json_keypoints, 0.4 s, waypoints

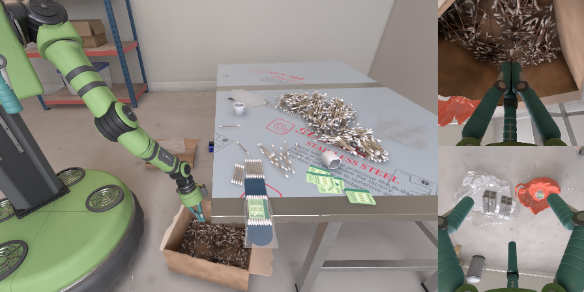R 530 -22 786, 0 0 -100, 0 100 0, 102. L 397 380 148, 36 4 -93, -35 93 -10, 3. Camera 826 19 881, -55 61 -57, 76 65 -3
{"right": {"points": [530.1, -22.0, 906.0, 529.9, -82.9, 786.0, 530.2, 39.0, 786.1]}, "left": {"points": [353.7, 375.4, 260.0, 392.9, 390.3, 147.0, 400.9, 369.1, 149.3]}}

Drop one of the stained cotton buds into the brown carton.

{"right": {"points": [530.3, -22.0, 906.1, 530.1, -82.9, 786.1, 530.4, 39.1, 786.1]}, "left": {"points": [354.1, 375.2, 260.0, 388.5, 402.8, 145.6, 406.1, 356.2, 150.6]}}
